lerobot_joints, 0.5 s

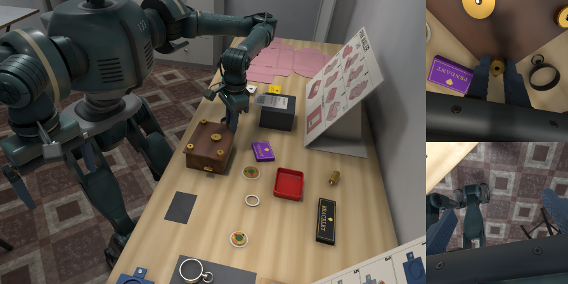R joints -10 115 22 121 -63 86 -143, 341 -339 219, 0 0 -100, 0 -100 0, 110. L joints 83 49 -85 124 -94 92 -43, 363 164 84, 0 0 -100, -88 48 0, 19. Torso joints 330. Base. Camera 804 -472 646, -48 60 -63, 77 64 2
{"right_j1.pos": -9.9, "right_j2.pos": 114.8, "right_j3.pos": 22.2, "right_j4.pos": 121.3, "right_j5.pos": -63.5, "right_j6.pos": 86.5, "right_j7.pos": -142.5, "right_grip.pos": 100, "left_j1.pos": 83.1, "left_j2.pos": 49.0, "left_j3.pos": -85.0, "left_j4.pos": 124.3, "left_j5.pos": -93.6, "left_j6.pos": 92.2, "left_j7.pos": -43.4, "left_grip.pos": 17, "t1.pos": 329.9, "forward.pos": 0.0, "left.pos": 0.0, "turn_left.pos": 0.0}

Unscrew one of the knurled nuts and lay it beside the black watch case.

{"right_j1.pos": -10.1, "right_j2.pos": 114.6, "right_j3.pos": 22.0, "right_j4.pos": 121.6, "right_j5.pos": -63.9, "right_j6.pos": 86.2, "right_j7.pos": -142.4, "right_grip.pos": 100, "left_j1.pos": 81.4, "left_j2.pos": 48.8, "left_j3.pos": -83.4, "left_j4.pos": 124.4, "left_j5.pos": -94.7, "left_j6.pos": 93.1, "left_j7.pos": 23.2, "left_grip.pos": 8, "t1.pos": 332.7, "forward.pos": -0.1, "left.pos": 0.0, "turn_left.pos": 0.0}
